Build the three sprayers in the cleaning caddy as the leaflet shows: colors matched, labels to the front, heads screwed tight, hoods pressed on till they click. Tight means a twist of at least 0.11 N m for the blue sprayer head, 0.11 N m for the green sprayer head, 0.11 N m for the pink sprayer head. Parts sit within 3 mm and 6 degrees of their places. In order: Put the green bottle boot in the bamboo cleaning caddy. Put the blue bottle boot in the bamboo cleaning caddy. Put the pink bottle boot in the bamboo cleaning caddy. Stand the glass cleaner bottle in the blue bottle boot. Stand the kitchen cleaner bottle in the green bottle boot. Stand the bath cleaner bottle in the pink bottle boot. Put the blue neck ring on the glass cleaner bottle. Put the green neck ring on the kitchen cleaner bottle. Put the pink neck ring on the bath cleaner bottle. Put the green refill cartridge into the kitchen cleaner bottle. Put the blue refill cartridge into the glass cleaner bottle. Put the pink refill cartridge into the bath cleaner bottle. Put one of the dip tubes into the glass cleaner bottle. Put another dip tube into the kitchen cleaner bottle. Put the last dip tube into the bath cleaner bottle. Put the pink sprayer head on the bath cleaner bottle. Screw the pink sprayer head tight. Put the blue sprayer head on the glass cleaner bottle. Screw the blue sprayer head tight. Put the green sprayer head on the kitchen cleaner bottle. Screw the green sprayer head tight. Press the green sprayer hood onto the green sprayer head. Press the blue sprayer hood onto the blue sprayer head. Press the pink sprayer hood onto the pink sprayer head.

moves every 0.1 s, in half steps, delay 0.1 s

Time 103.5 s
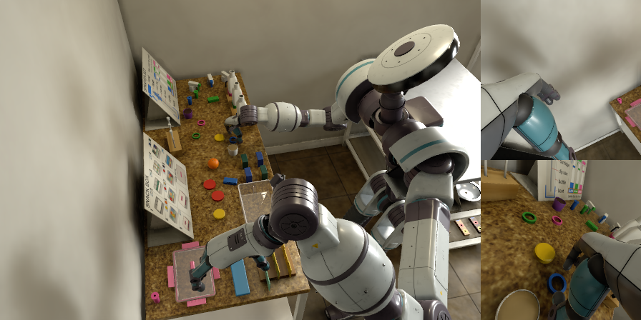C547 R485847611501600499447501585030t524523635i524593636m509554593e610816609 L492693344500600500598500521119t521514652i530370654m506370654e593719323

R500512500
R500512500
R500512500
R500510500
R500506500
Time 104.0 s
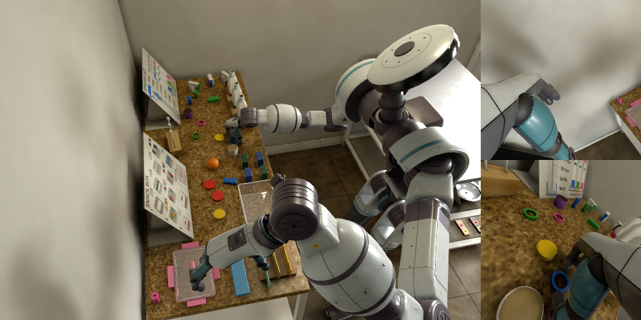C547 R485851611501600499447501585030t524523635i524593636m509554593e611816608 L492693344500600500598500521119t521514652i530370654m506370654e593719323

R500504500
R500504500
R500504500
R500504500
hold
